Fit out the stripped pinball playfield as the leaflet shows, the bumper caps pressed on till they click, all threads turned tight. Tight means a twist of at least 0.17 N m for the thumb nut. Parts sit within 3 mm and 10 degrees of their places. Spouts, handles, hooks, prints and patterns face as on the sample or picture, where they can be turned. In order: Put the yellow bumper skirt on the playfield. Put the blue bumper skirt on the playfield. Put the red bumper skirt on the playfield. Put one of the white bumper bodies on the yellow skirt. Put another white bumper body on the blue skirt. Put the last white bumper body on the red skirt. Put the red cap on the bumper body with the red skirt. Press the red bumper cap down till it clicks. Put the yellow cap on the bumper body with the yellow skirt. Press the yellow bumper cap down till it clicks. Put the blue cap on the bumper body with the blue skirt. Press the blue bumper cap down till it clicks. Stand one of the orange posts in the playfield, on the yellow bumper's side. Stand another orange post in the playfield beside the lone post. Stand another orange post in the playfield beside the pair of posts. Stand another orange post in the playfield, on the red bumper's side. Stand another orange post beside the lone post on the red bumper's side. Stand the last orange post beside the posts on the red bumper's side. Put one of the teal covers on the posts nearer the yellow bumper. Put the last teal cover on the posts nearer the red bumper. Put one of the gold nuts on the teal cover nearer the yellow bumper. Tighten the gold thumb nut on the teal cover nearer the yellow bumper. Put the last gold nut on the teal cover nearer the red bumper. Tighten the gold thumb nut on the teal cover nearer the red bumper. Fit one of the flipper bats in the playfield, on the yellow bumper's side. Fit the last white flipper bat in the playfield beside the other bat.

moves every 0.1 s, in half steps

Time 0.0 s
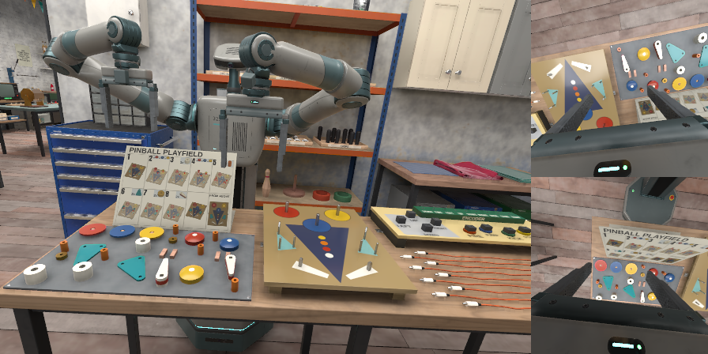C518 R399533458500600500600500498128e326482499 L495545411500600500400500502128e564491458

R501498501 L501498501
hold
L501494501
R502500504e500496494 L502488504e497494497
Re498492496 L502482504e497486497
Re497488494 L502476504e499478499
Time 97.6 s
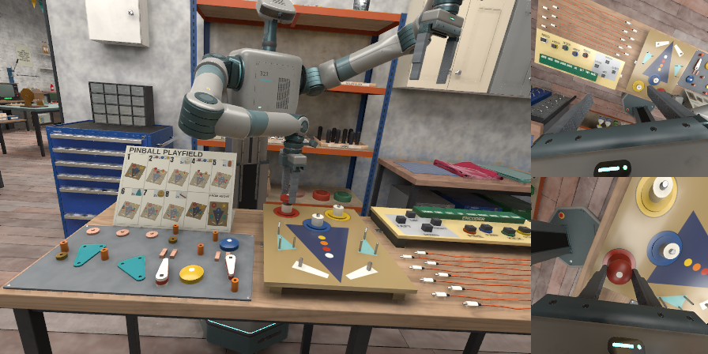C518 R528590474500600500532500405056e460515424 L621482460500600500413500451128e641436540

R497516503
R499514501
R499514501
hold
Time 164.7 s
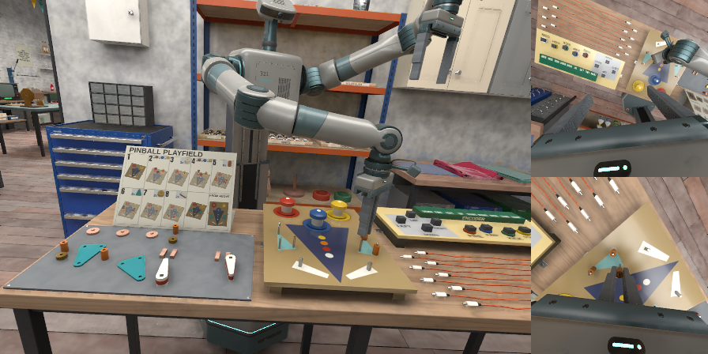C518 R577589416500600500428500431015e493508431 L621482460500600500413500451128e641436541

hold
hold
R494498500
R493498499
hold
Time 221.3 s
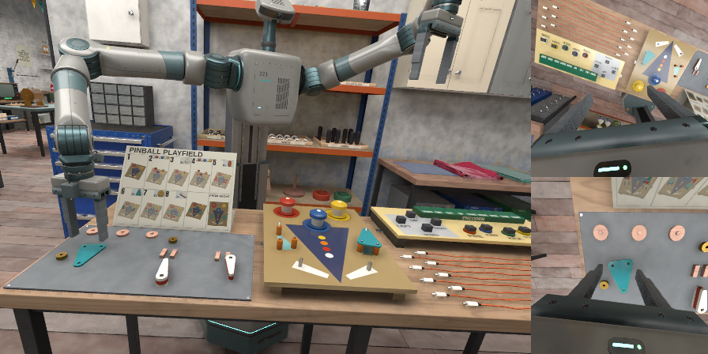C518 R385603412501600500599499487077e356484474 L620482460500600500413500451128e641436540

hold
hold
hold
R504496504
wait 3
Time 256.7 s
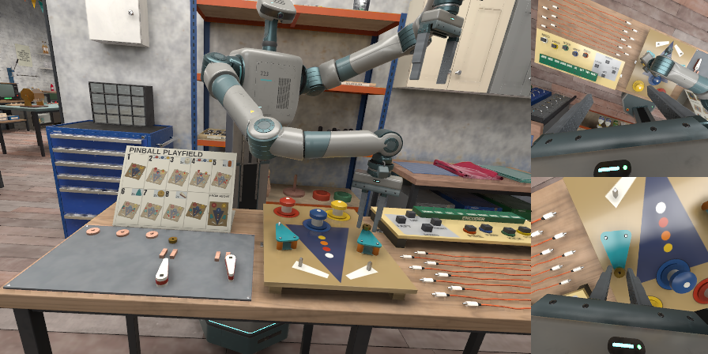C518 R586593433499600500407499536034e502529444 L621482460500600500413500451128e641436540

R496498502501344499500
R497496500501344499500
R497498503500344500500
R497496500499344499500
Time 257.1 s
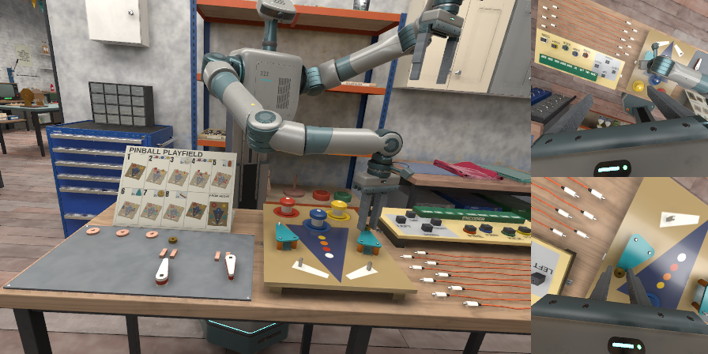C518 R586593433499600500410499456034e501524441 L621482460500600500413500451128e641436540

R497498500500344497500
R497496500501344499500e501478490
R496498502501344499500
R496498502500344500500
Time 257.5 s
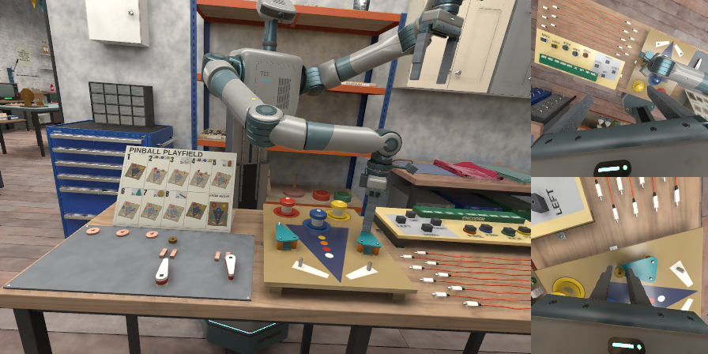C518 R586593433500600500472500404034e500520439 L621482460500600500413500451128e641436540

R499498501500344500500
R499498501500344500500
R499496501500344500500
R497496500500344500500
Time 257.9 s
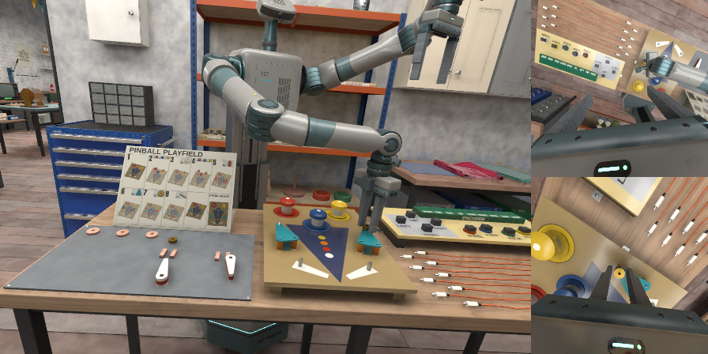C518 R586593433500600500552500415034e501516437 L621482460500600500413500451128e641436540

R496498502500344500500
R497498500501346499500
R496498502501346499500
R496498502500344500500
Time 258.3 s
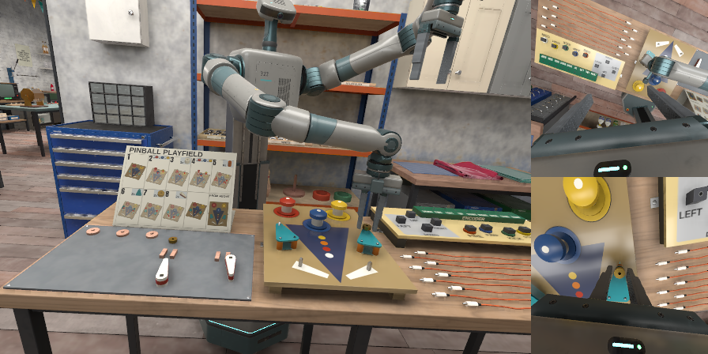C518 R586593433500600500598500480034e501513436 L621482460500600500413500451128e641436540

R497496500500346500500
R497498503500352500500
R499498501500368500500e510494504
R496498502500406500500
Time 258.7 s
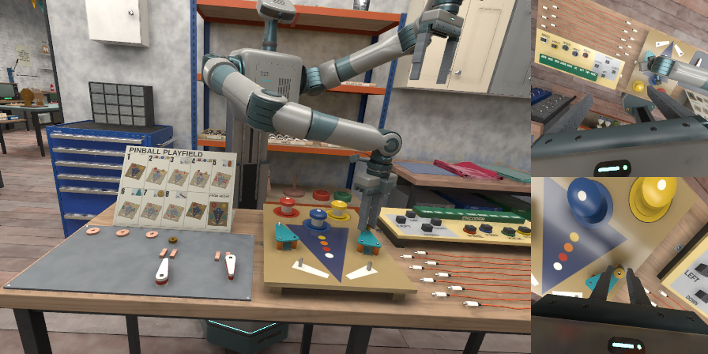C518 R586593433500600500583500556034e501510436 L621482460500600500413500451128e641436540

R497496500500446500500
hold
hold
hold
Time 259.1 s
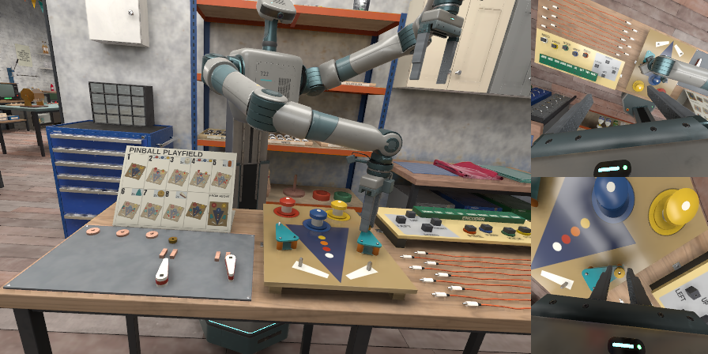C518 R586593433500600501568500574034e501510436 L621482460500600500413500451128e641436540

R497498503
R497498503500500500466
hold
hold
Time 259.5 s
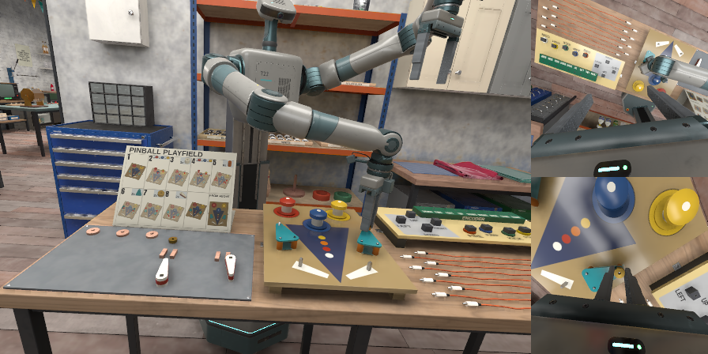C518 R586593433500600501567500574023e502510436 L621482460500600500413500451128e641436540

hold
R497498503500506500500
R497498503500538500500
R497498503500576500500
R497498503500612500500
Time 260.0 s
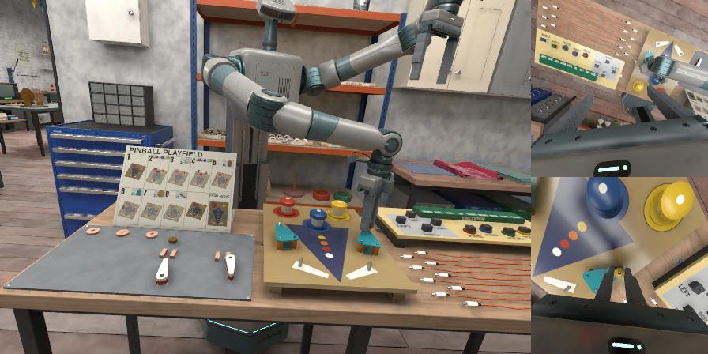C518 R586593433500600500574500568023e501510436 L621482460500600500413500451128e641436540

R496498502500636500500
R496498502500648500500
R496498502500654500500
R496498502500656500500
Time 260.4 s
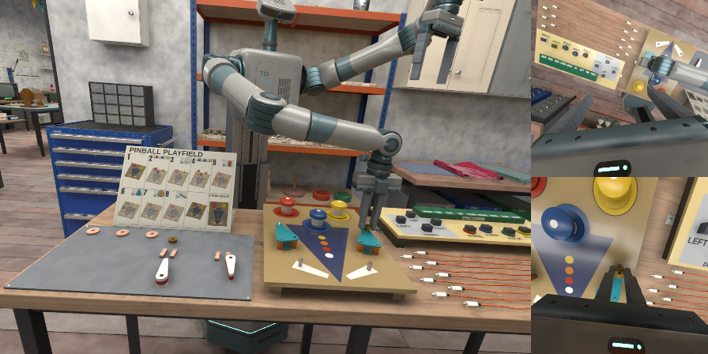C518 R586593433500600500600500494023e501512436 L621482460500600500413500451128e641436540

R496498502500656500500e505524510
R496498502500656500500
R496498502500656500500
R496498502500656500500
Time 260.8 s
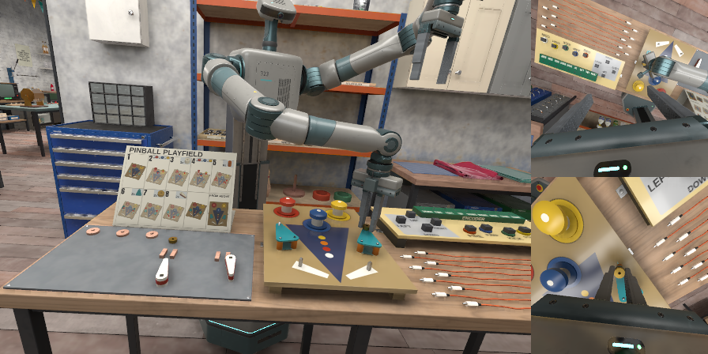C518 R586593433500600500563500422023e500515437 L621482460500600500413500451128e641436540

R496498502500656500500
R496498502500656500500e508530515
R496498502500656500500
R496498502500656500500
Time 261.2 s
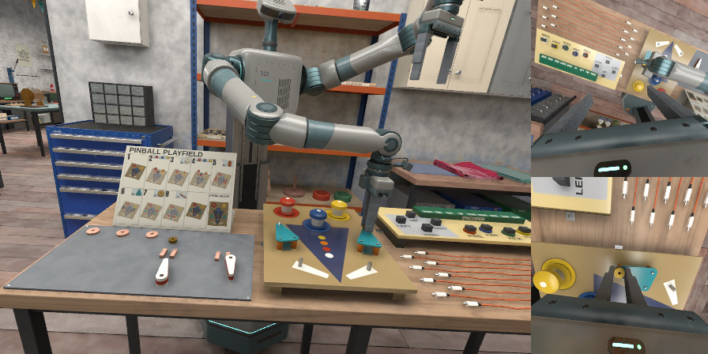C518 R586593433500600500485500401023e500519438 L621482460500600500413500451128e641436540

R496498502500656500500
R496498502501656501500
R496498502501656501500
R496498502500656500500
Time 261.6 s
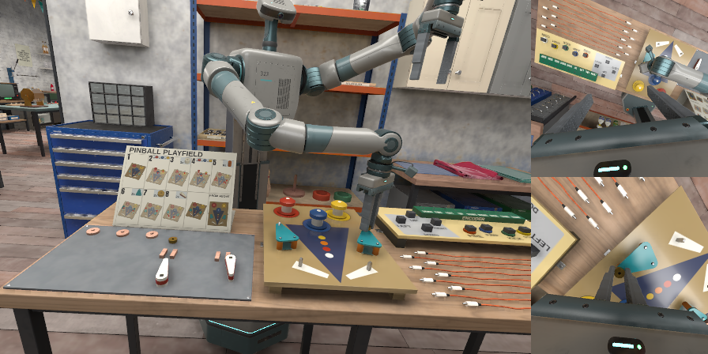C518 R586593433500600500417500444023e500524441 L621482460500600500413500451128e641436540

R496498502500656500500
R497498503500656500500e510534525
R497498503500656500500
R497498503500656500500
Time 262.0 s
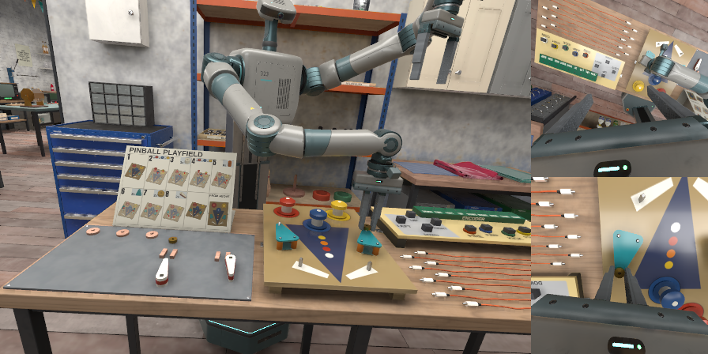C518 R586593433500600500401500513023e501528443 L621482460500600500413500451128e641436540

R497496503500654500500
R497496503500648500500
R497496503500634500500
R497496503500596500500
